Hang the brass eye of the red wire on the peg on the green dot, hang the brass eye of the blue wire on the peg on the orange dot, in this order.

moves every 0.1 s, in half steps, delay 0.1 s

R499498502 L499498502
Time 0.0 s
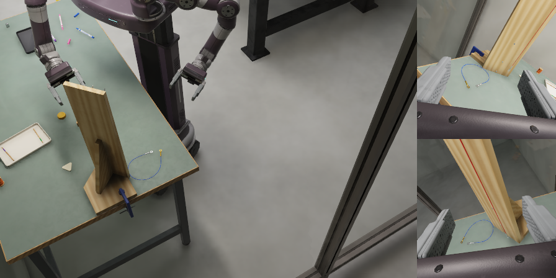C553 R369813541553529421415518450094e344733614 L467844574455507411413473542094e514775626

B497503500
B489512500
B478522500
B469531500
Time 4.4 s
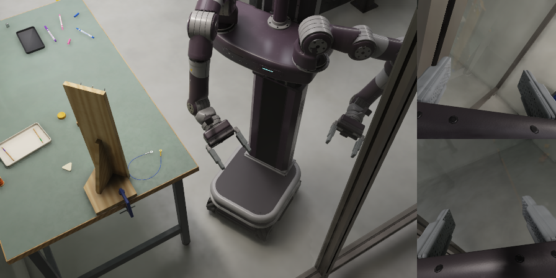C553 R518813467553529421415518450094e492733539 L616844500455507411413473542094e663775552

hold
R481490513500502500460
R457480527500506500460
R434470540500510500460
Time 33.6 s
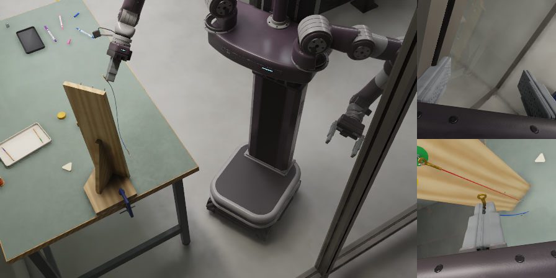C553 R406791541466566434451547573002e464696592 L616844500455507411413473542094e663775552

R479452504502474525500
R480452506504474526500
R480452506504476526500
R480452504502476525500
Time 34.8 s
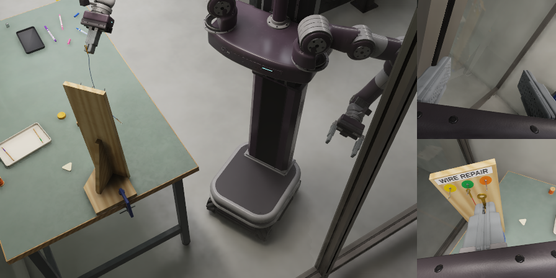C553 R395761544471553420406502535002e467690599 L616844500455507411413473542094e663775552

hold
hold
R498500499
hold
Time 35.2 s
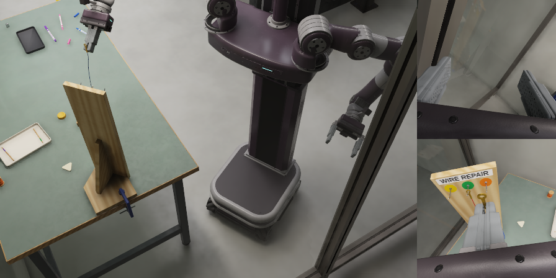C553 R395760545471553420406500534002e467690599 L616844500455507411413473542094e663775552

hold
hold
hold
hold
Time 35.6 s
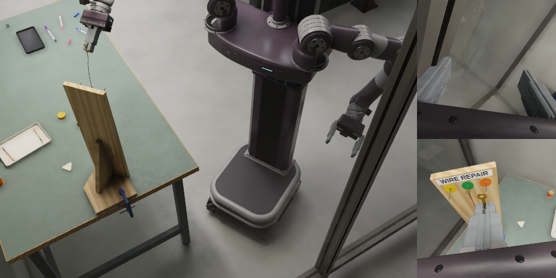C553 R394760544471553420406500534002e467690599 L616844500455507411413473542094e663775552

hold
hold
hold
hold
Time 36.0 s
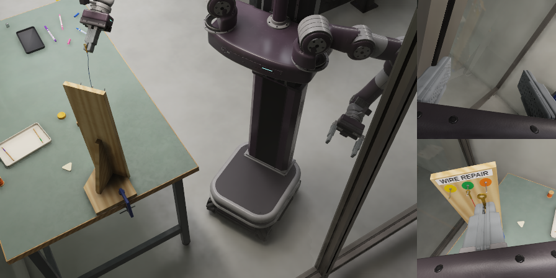C553 R394760544471553420406500534002e467690599 L616844500455507411413473542094e663775552

hold
hold
hold
R496514489506500496500
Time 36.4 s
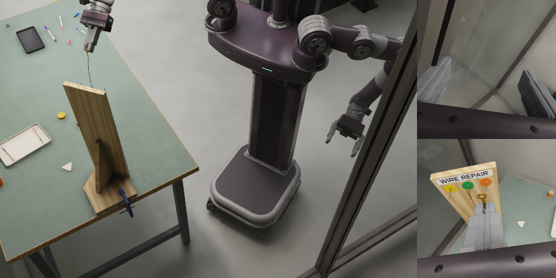C553 R394760544471553420406500534002e467690599 L616844500455507411413473542094e663775552

R494530480513500495500
R490544469520500494500
R487550466526500492500
R489550466528502491500
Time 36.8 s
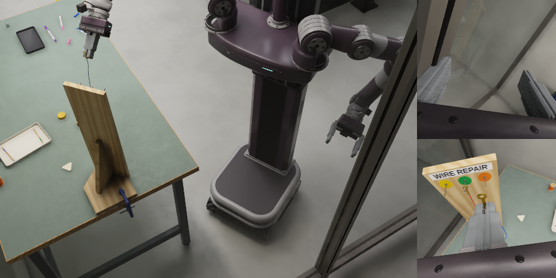C553 R393766540474561425406500533002e464692596 L616844500455507411413473542094e663775552

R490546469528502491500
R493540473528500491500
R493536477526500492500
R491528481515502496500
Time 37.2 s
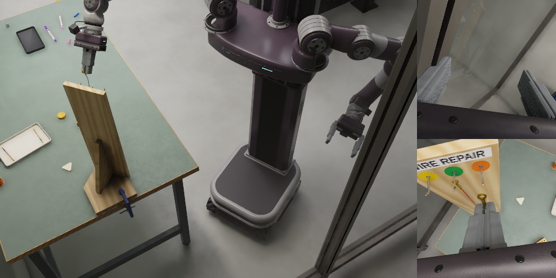C553 R391777533479578440406501533002e459696588 L616844500455507411413473542094e663775552

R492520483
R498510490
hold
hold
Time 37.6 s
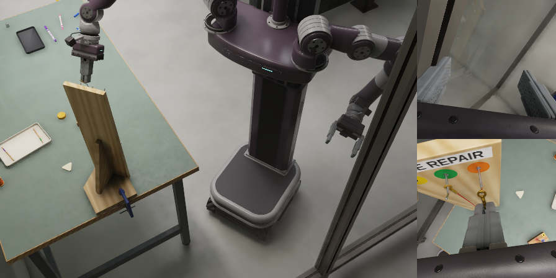C553 R390782530481582446406500534002e456699584 L616844500455507411413473542094e663775552

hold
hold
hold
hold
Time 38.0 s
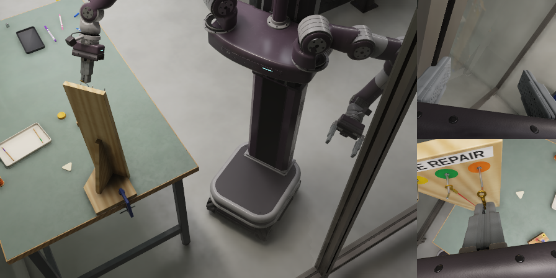C553 R390782530480582446406500534002e456699584 L616844500455507411413473542094e663775552

hold
hold
hold
hold
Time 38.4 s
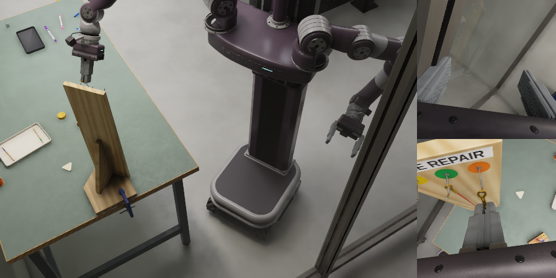C553 R390782530480582446406500534002e456699584 L616844500455507411413473542094e663775552

hold
hold
R498502499488498503500
R497504497476498509500
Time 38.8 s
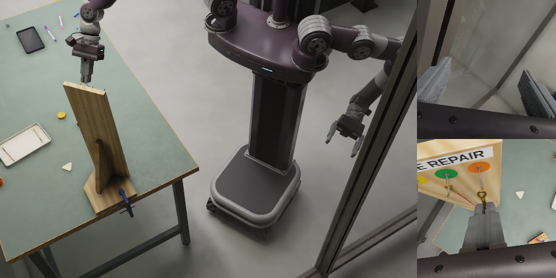C553 R390782530480582446406500534002e456699584 L616844500455507411413473542094e663775552

R497502497471500511500
R498500499474500510500
R498500499484500506500
hold
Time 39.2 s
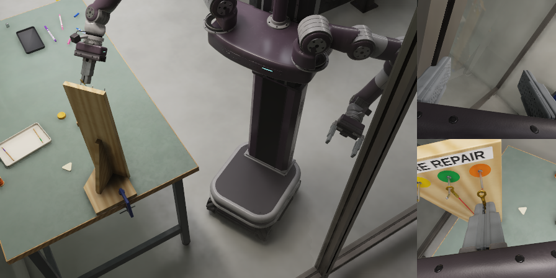C553 R390783529476569431406500533002e455701587 L616844500455507411413473542094e663775552

R498500499498500499500
R500500500
hold
hold
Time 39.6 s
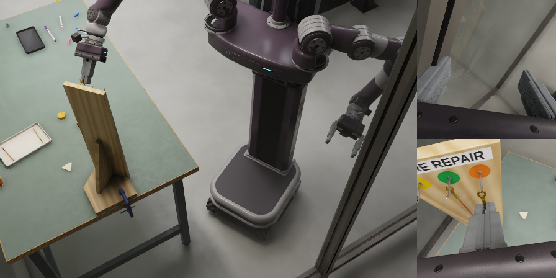C553 R389783529475566429406500534002e455702587 L616844500455507411413473542094e663775552

hold
hold
hold
hold
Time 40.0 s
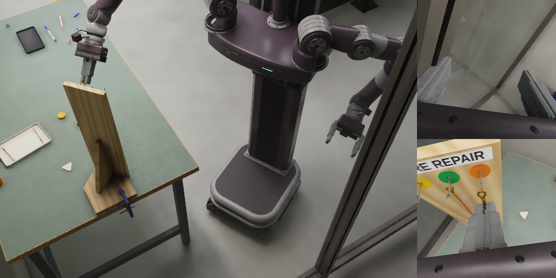C553 R389783529475566429406500534002e455702587 L616844500455507411413473542094e663775552

hold
R498500499
R497504497
R498506495
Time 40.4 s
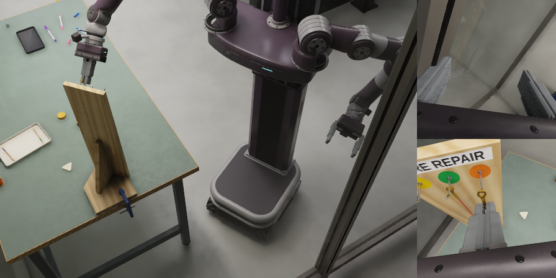C553 R389783529475566430406500534002e455702587 L616844500455507411413473542094e663775552

R498506495
R498504495
R498504495
R498506495
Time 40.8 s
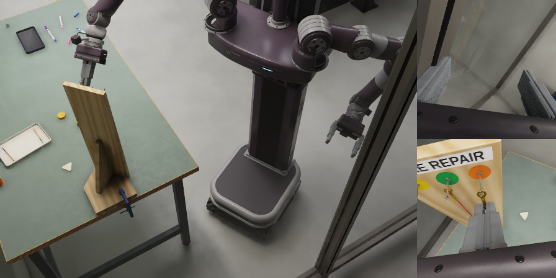C553 R389784527475566429406500533002e454703586 L616844500455507411413473542094e663775552

R498506495499500502500
R498506495497500503500
R496506494494500504500
R495502491490500502500
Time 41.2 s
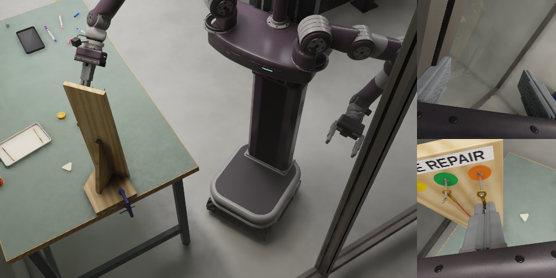C553 R389786526475566429406500533002e454704586 L616844500455507411413473542094e663775552

R496500489488500501500
R496500489489500504500
R496502489489502504500
R497500492492502503500
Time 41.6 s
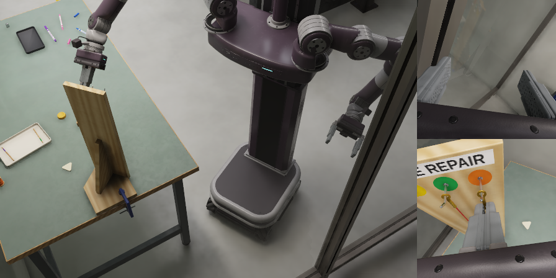C553 R388786524473560424406500533002e452707586 L616844500455507411413473542094e663775552

R498500495495500502500
hold
R499500502497500501500
hold
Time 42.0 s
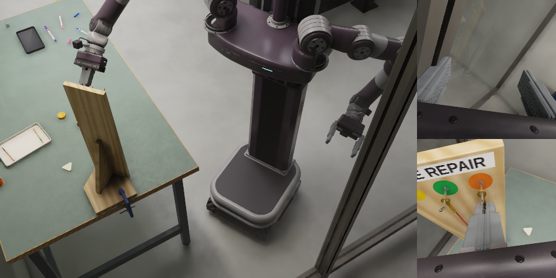C553 R387787522472556422406500534002e452708585 L616844500455507411413473542094e663775552

R500498500500500500500
hold
hold
hold
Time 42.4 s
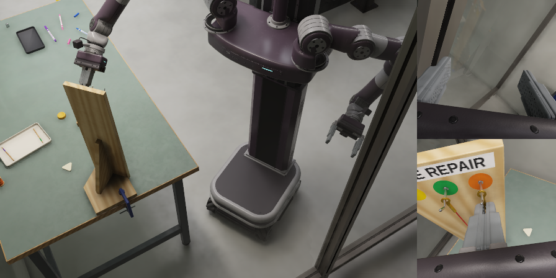C553 R387786522472555422406500534002e452708585 L616844500455507411413473542094e663775552

hold
hold
hold
hold
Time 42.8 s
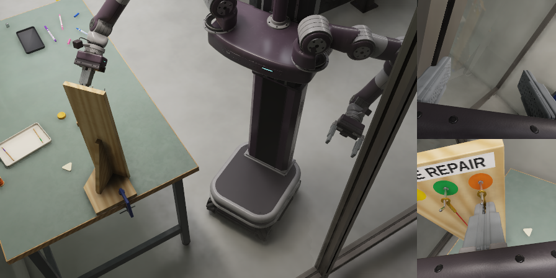C553 R387786522472555422406500534002e452708585 L616844500455507411413473542094e663775552

hold
hold
hold
hold
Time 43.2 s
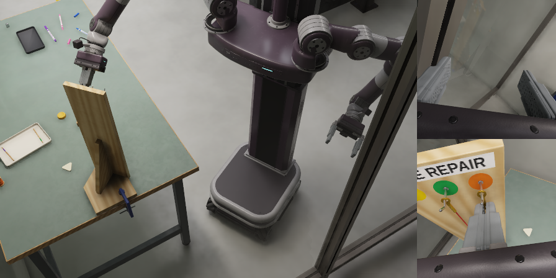C553 R387786522472555422406500534002e452708585 L616844500455507411413473542094e663775552

hold
hold
hold
hold
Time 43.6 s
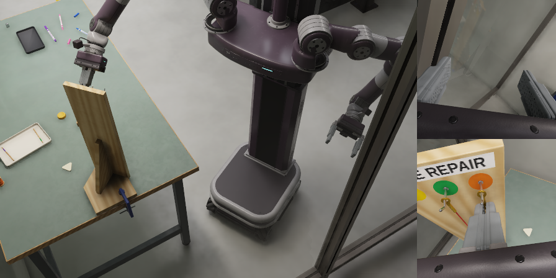C553 R387786522472555422406500534002e452708585 L616844500455507411413473542094e663775552

hold
hold
hold
R499500502500500500520
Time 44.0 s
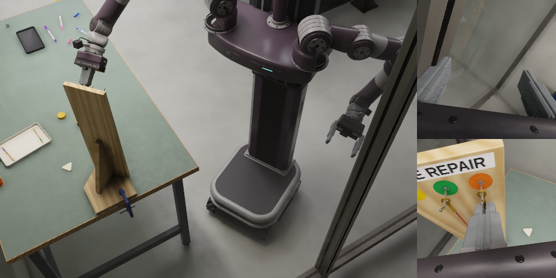C553 R387786522472555422406500534002e452708585 L616844500455507411413473542094e663775552

hold
hold
hold
hold
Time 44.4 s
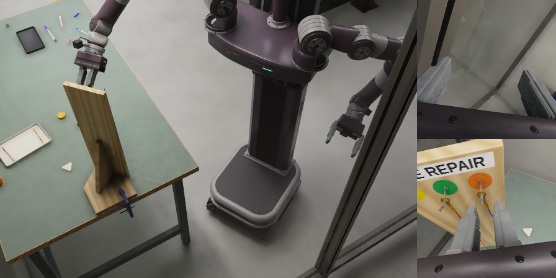C553 R387787523472555422406500534022e452708585 L616844500455507411413473542094e663775552

R502496505
R505494513
R509488528
R513478543500500500517
